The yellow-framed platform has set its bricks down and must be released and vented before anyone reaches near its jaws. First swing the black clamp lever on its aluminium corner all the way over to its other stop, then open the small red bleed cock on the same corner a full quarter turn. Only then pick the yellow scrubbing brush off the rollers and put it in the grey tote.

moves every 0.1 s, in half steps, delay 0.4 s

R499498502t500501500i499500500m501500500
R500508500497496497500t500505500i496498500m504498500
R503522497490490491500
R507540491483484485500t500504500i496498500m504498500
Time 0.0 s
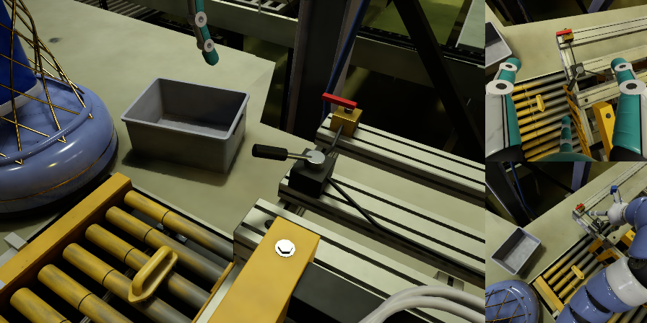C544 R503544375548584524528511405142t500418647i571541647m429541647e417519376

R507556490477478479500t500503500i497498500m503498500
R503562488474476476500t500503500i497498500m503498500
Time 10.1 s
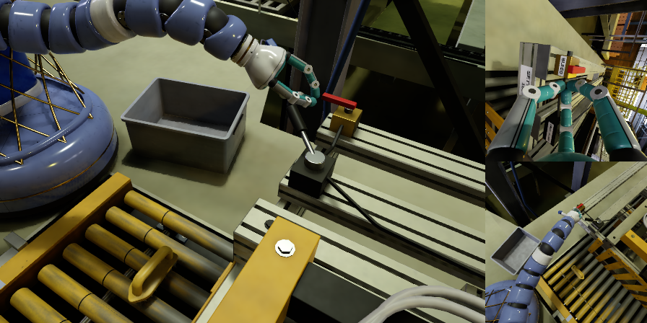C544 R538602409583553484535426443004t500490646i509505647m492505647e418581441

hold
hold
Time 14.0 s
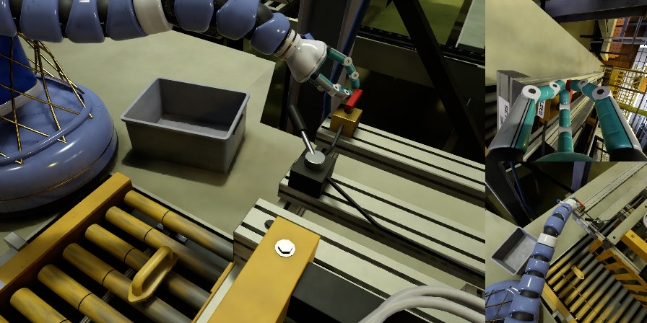C544 R559602419584552484535426442008t500490647i511509648m489503646e434572435

R472500505i498499499m500501500
R443498517t500498500i501501500m498501500
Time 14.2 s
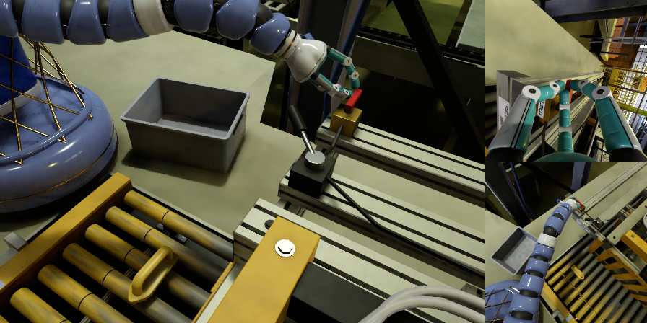C544 R559602419584552484535426442007t500490647i511509648m490502646e434573435

R412496533498500501500t500496500i504503500m495501500
R390500544495502503500t500485500i514507500m487508500
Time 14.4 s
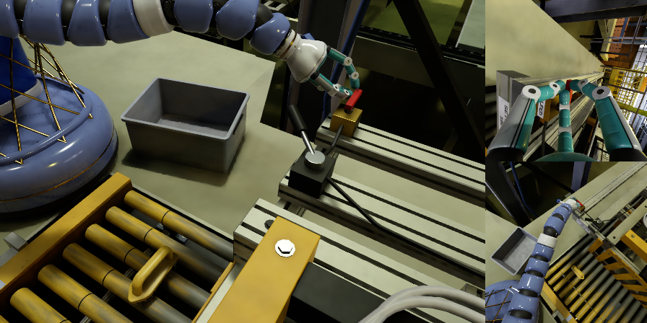C544 R559602419584552484535426442007t500490647i511509648m490503646e434574435

R373508539493502504500t500476500i520510499m481513500e404570569
R364522533490502506500i516508499m484512501e396574566
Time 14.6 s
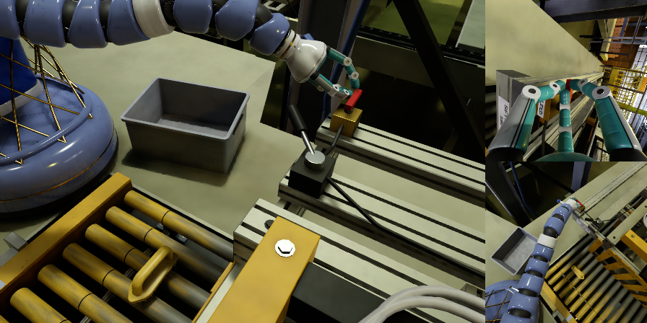C544 R559602418584552484534426442006t500490647i511508648m491503646e434575436

R363540516488502507500t500489500e392576551
R365560502488504507500i504501500m496504500e390580536
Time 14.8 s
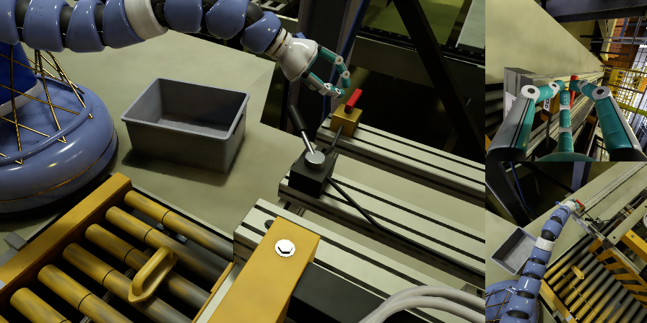C544 R553602420584552484535426442010t500488647i511509648m488503646e429579439

R374574483488504507500e393578520
R381588473488504507500
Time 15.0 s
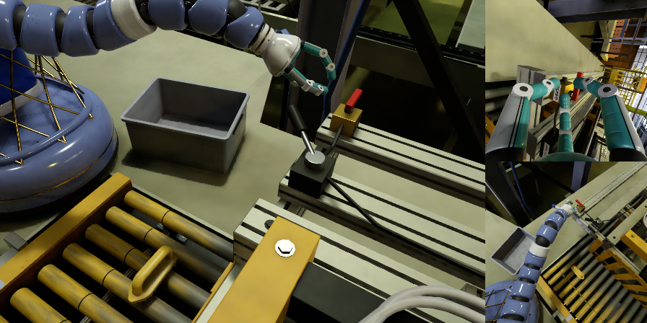C544 R544602424584552484535426443032t500476647i521514647m479510646e422584445

R390592461488502507500
R394598456488502507500
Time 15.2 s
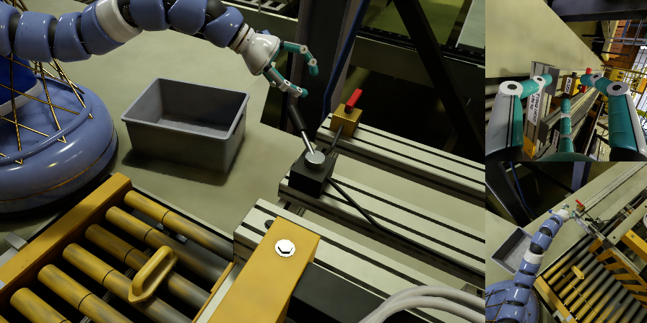C544 R533604426583553482536425445052t500465647i529518647m471516647e414590450

R397600452488502507500
R399600451488502507500
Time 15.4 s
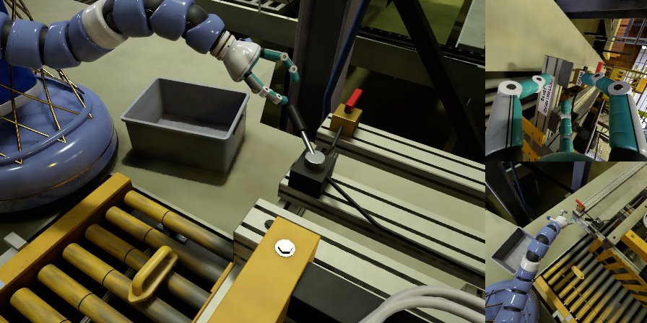C544 R523609425582554480537424447054t500465647i531518647m470517647e405596452

R399602451488502507500
R398604451488502507500
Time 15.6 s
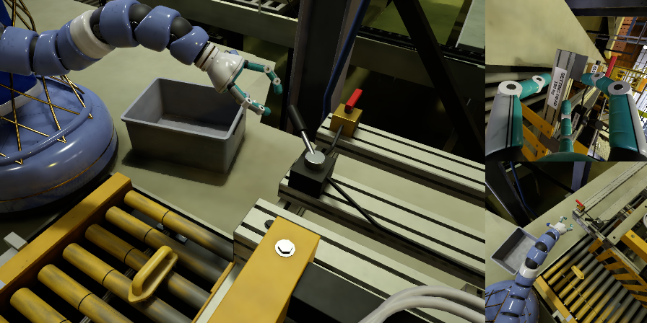C544 R515616422581554478538423449055t500465647i531518647m470518646e397602452

R400600449490502507500
R399600451490502507500
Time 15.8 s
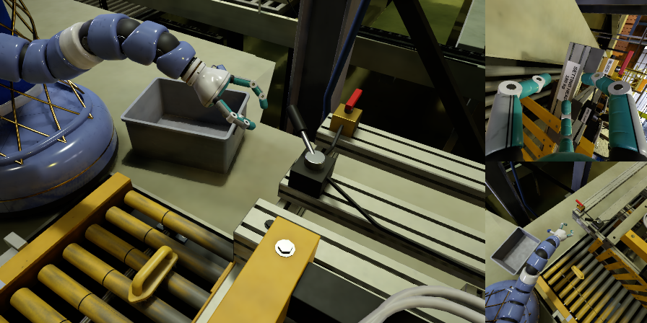C544 R507623418580555476539422451055t500465647i531518647m470518646e390607450

R401598452490502507500
R399600451488502507500
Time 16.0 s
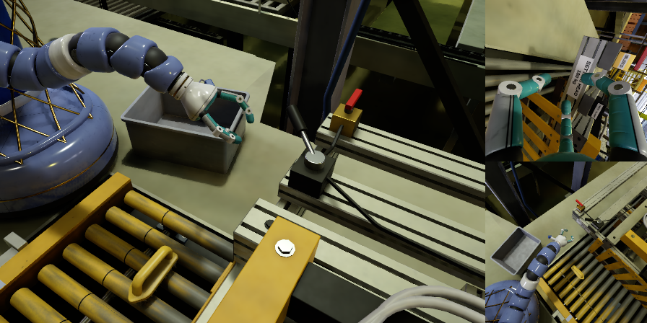C544 R499631414579556474541421454055t500465647i531518647m470518646e382612449

R399600451488502507500
R402596450488502505500
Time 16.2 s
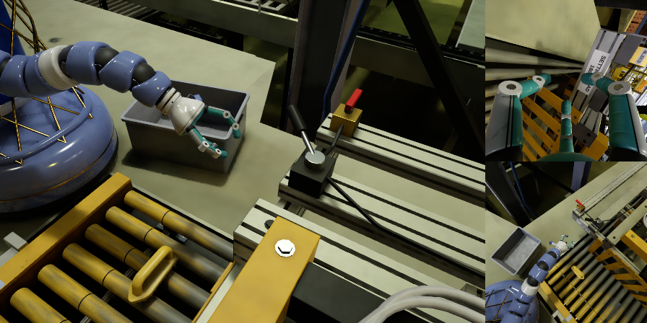C544 R491639410578557472542421456055t500465647i531518647m470518646e375617447

R399600451488502507500
R399600451488502507500
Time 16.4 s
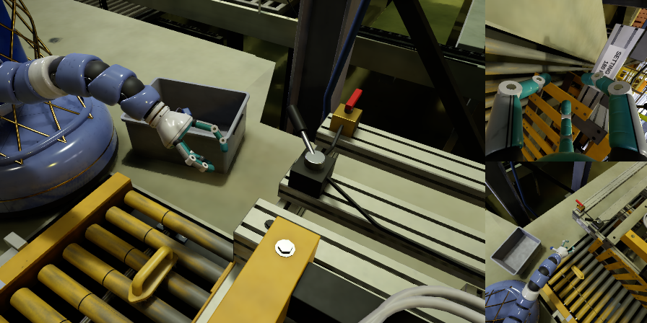C544 R484647406576557471543420458055t500465647i531518647m470518646e368621445

R401598452488502505500
R401600454490502507500e407534460
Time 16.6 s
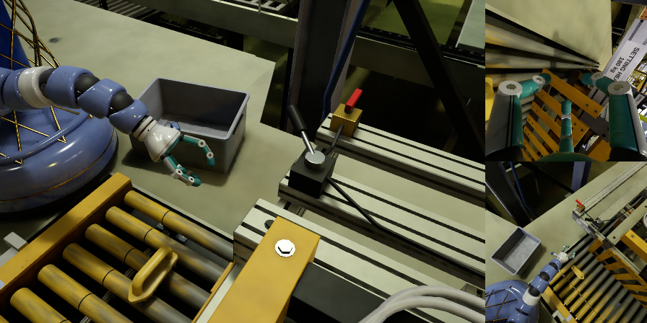C544 R476655402575558468545420460055t500465647i531518647m470518646e360624443

R401596452490502506500e407532445
R409588454490502506500e417526448
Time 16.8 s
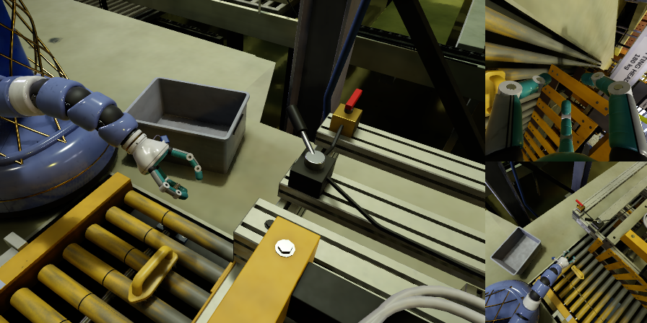C544 R468663398574558466546420462055t500465647i531518647m470518646e353628441

R419578456490502506500e430520460
R433564467493500504500e447516475
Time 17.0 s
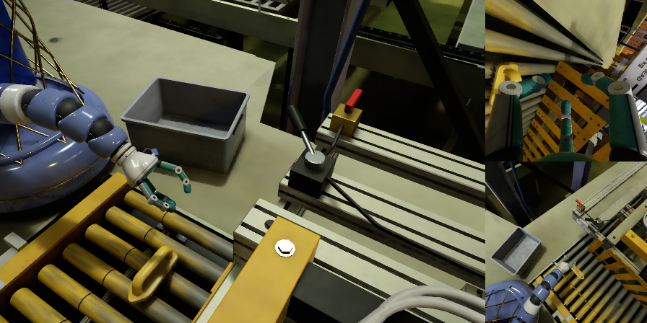C544 R461670395573558464547419465055t500465647i531518647m470518646e346631440

R453546481e464510486
Re481506493
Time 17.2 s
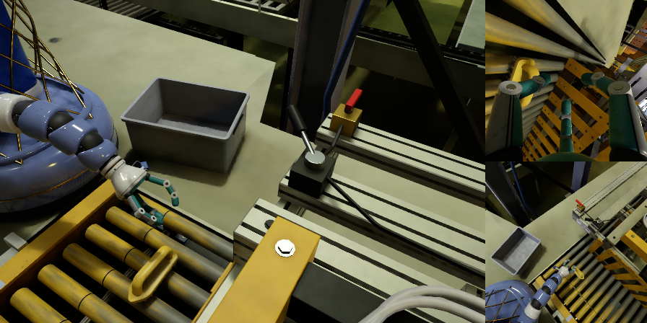C544 R453678391572559463548419467055t500465647i531518647m470518646e339633436

R493506496498500501500
hold
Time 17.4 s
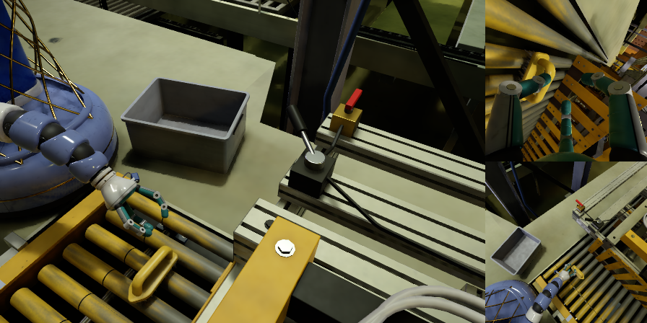C544 R445686386571558460549419469055t500465647i531518647m470518646e331636431

R500498500
hold
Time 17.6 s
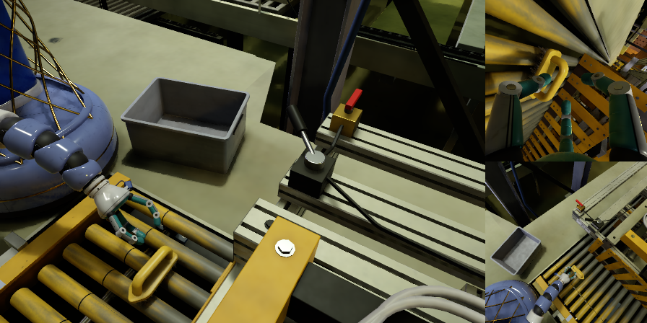C544 R442689385570559460550419470055t500465647i531518647m470518646e329636431

R502500494
R506504471500502500500
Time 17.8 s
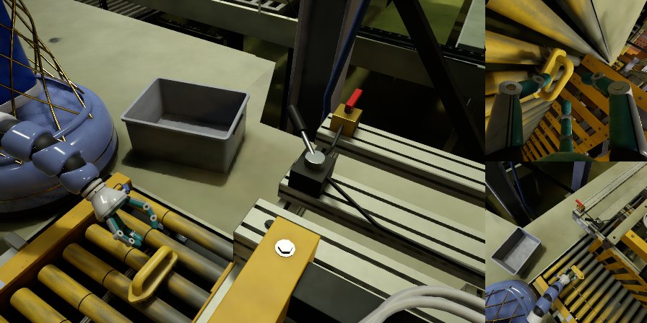C544 R441690385570559460550419470055t500465647i531518647m470518646e328636430

R511508445500504500500
R517514424
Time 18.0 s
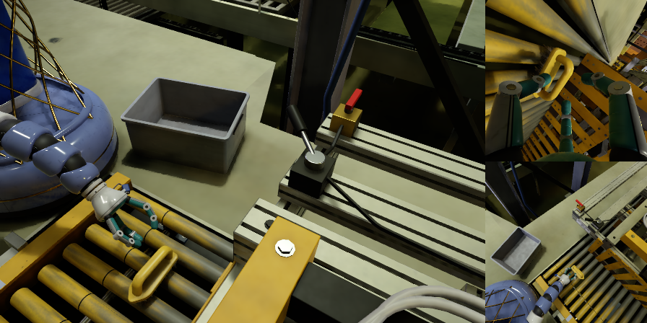C544 R441690384570559459551419470055t500465647i531518647m470518646e329636431

R521520417500504500500
R525526426
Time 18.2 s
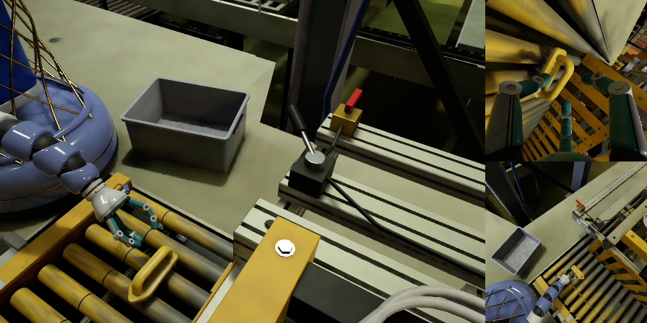C544 R441690384570559459551419470055t500465647i531518647m470518646e329636431

R526528443
R527524464
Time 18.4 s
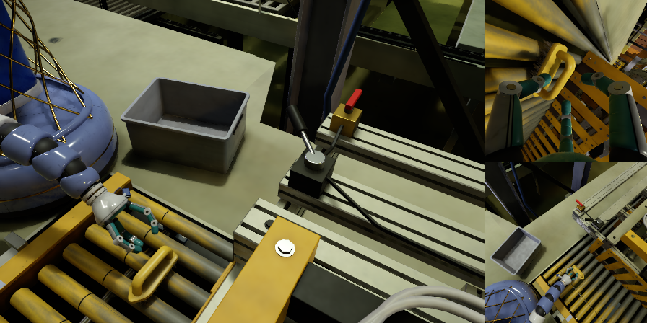C544 R442691378570558459550419470055t500465647i531518647m470518646e331637426

R519522478
R513514489
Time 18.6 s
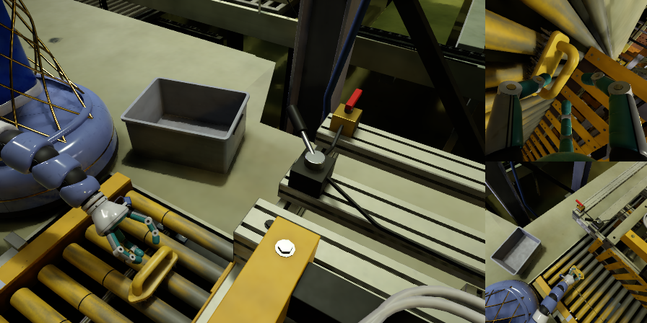C544 R444693373570558458550419470055t500465647i531518647m470518646e332637423

hold
hold
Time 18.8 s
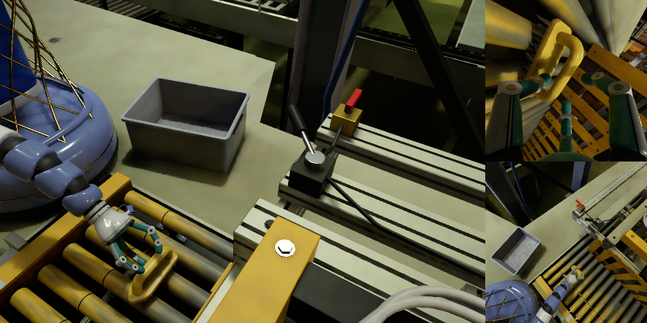C544 R446695369569558458549419469055t500465647i531518647m470518646e336637420

hold
hold
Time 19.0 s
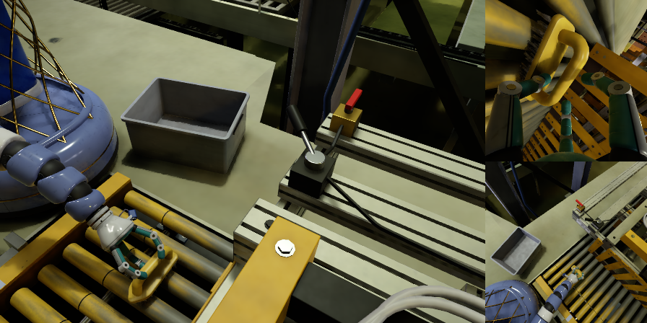C544 R447697367569558458550419469055t500465647i531518647m470518646e338637419

hold
hold
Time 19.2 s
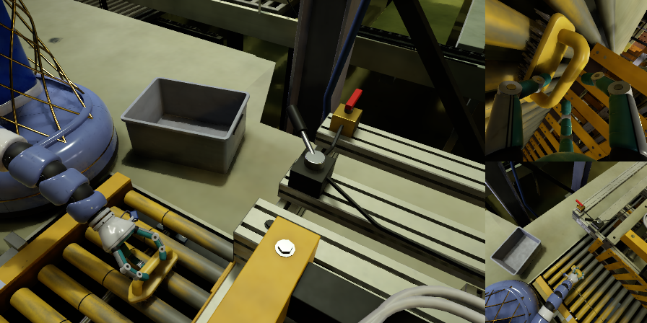C544 R448698367569558458550419469055t500465647i531518647m470518646e339637418

R501500498
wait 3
Rt500503500i497499500m502499500
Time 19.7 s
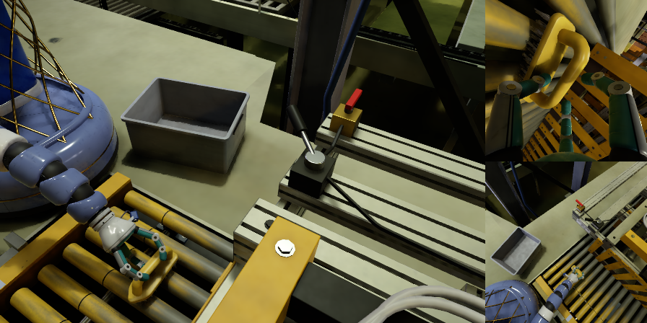C544 R448698367569559458550419469055t500465647i531518647m470518646e340637418

Rt500512500i489494500m510494500
Rt500512500i489494500
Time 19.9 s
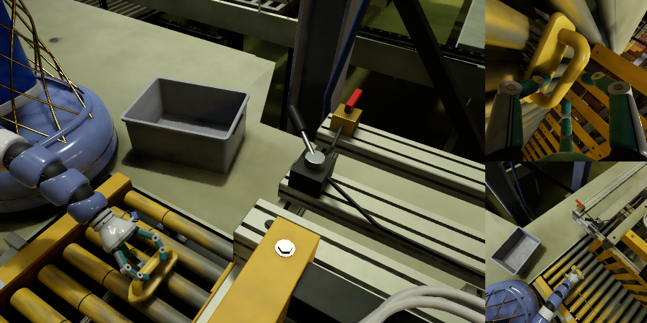C544 R448698366569559458550419469055t500465647i531518647m470518646e340637418

Rt500513500i489493500m510494500
Rt500506500i495497500m509494500
Rt500501500i495497500m504497500
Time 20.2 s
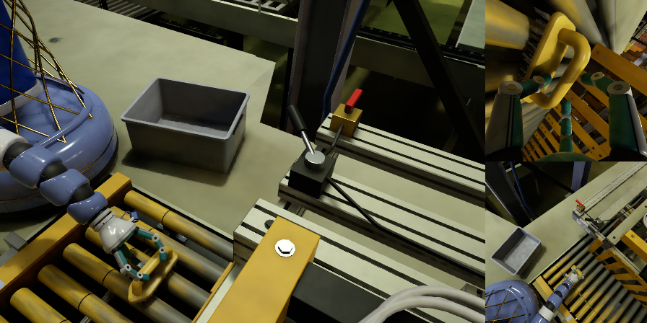C544 R448698366569559458550419469052t500466647i529517647m471517646e340637418

Ri496497499m505497500
Rt500506498i495497498m504498498
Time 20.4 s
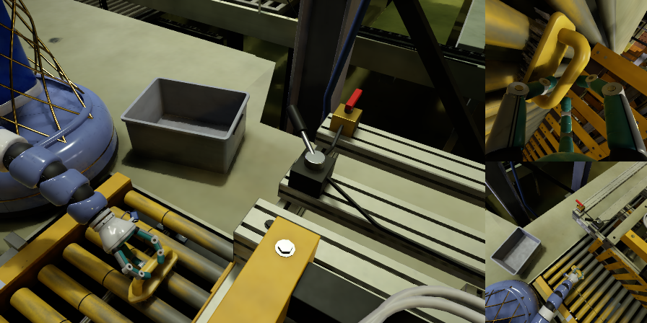C544 R448698366569559458550419469034t500476647i522513647m478513647e340637418

Rt500509497i493496496m507496496
Rt500509497m505496497
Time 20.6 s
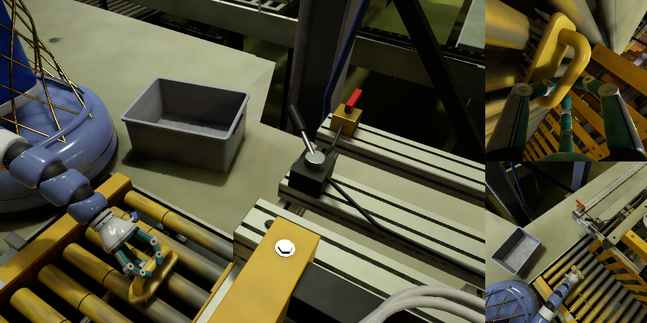C544 R448698366569559458550419469027t500478647i518511647m482511647e340637418

Ri494496497m505496497
Ri496496498m504496498
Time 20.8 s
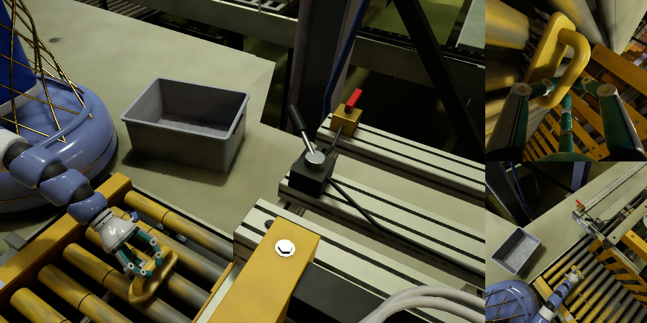C544 R448698366569559458550419469025t500477647i517510647m483510647e340637418

hold
R498482499m503496498
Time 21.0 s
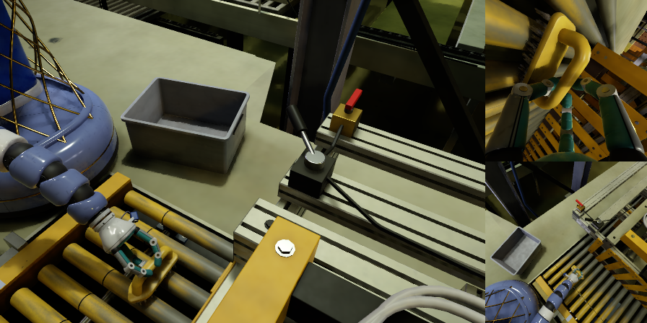C544 R448698366569559458550419469021t500479647i514510646m486510646e340637418

R498460499
R501432504
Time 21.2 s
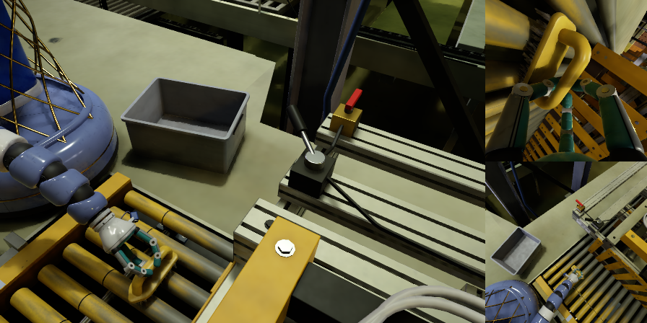C544 R448698366569559458550419469020t500480647i513510645m486510645e340637418

R505410512
R509400526t500508497i498495498e488472497
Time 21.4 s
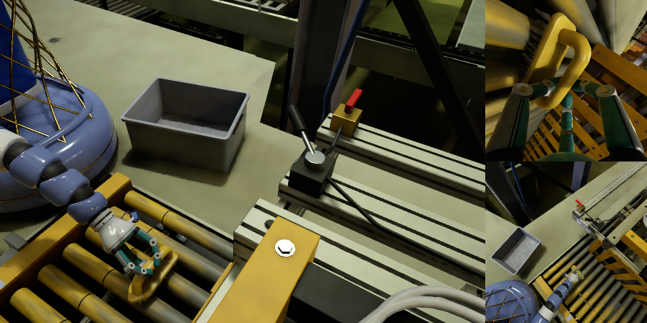C544 R448698366569559458550419469019t500480647i513510645m487510645e340637418

R511398541e493474509
R517408557e502478523
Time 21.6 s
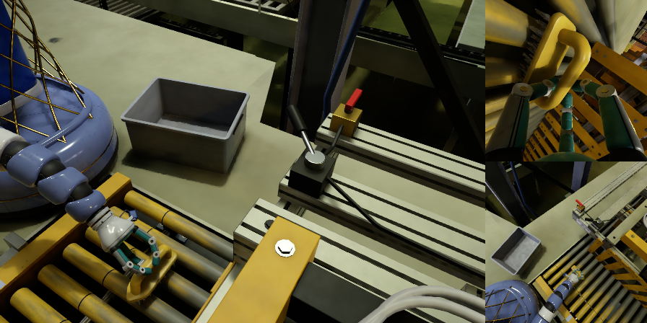C544 R448695366569559458550419469019t500480647i513509645m487510645e339637417

R519420566i498495499m501495499e508484538
R516446554e511490534
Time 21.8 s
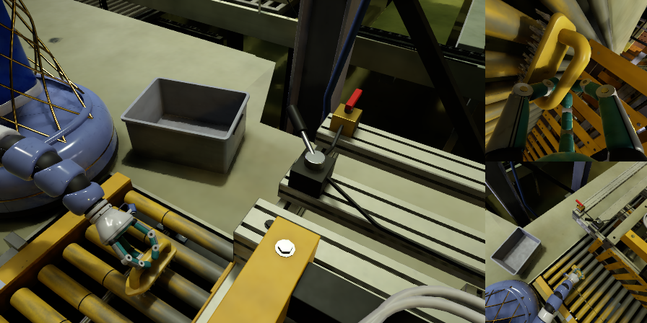C544 R449686368569559458550419469019t500480647i513509645m487510645e337634416

R513466535e510496524
Re505498512
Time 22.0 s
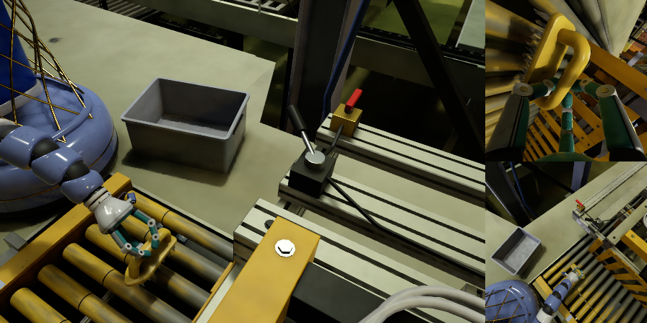C544 R449680370569559458550419469019t500480647i513509645m487510645e337632416

hold
hold
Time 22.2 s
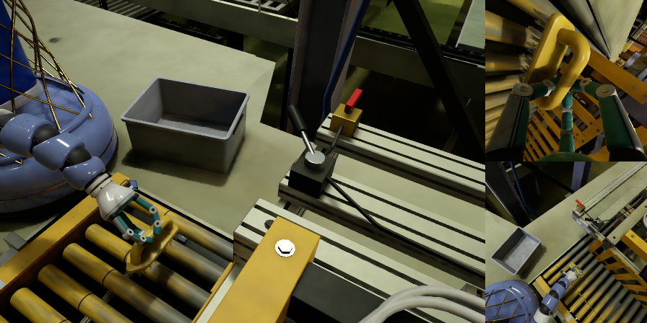C544 R451675375569559458550419469019t500480647i513509645m487510645e337631419

hold
R505490526500496500500
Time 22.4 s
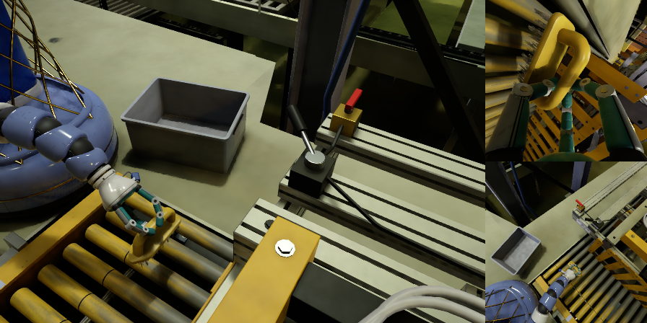C544 R452672378569559458550419469019t500480647i513509646m487509645e338630422

R511480557500492500500
R520470593500486500500
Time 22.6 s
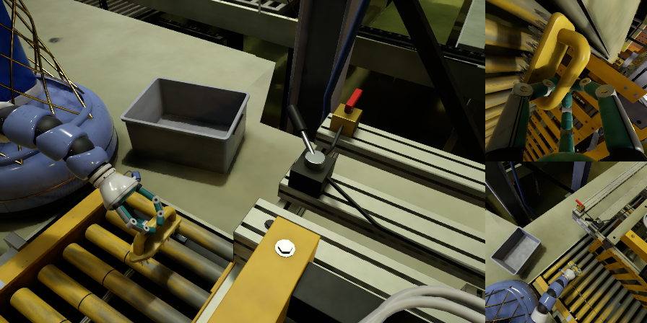C544 R452672378569559458550419469019t500480647i513509646m487509645e338630422

R524462615499482502500
R528458630499478502500
R530456639500476500500e510490540
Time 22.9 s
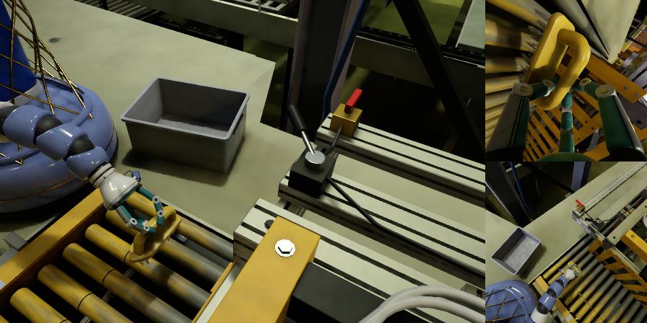C544 R452672379569559458550419469019t500480647i513509646m487509645e338630422

R530458645500476500500e511490541
R529460647500476500500
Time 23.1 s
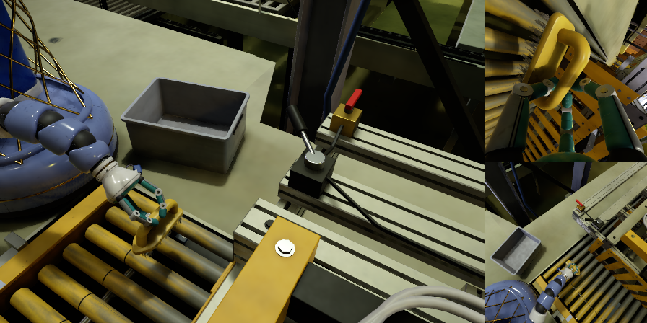C544 R453670385570559460551419471019t500480647i513509646m487509645e338630425

R529460647499476502500
R529462649501476502500i499495499
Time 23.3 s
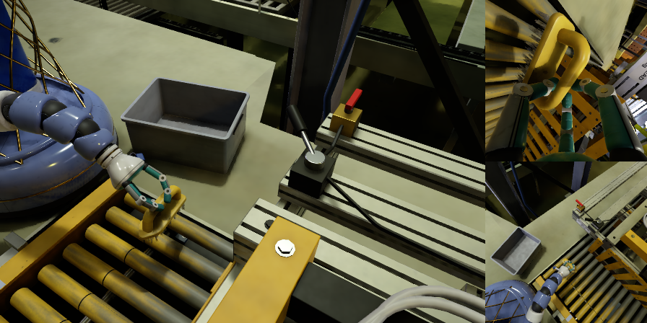C544 R455667395572559464553419474019t500480647i513509646m487509645e339629428

R527466649501476502500
R526468651502476501500
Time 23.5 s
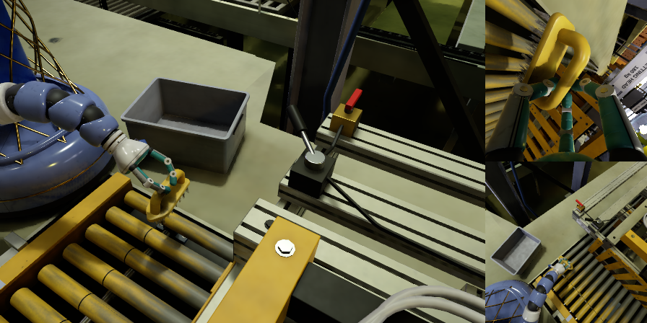C544 R458663406574559468554419477019t500480647i513509646m486509645e339628431

R528470651500474500500
R528472651500474500500
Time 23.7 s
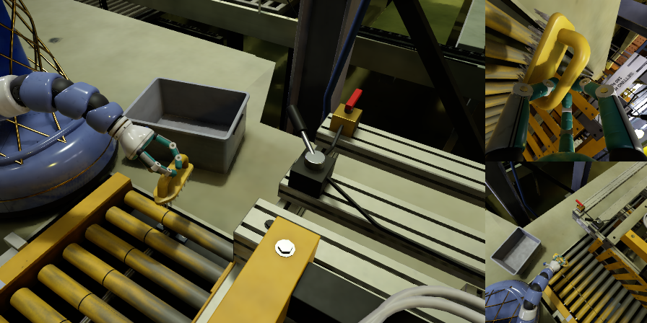C544 R460660417576559473556419481019t500480647i513509646m486509645e341628435

R526476653501474502500e534490551
R524480652501476502500e535490551
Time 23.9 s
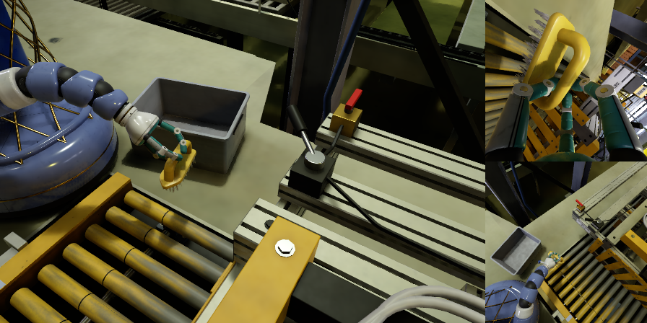C544 R462658429577560477558420484019t500480647i513509646m487509645e343627439

R521486653501476502500
R521492653501476502500
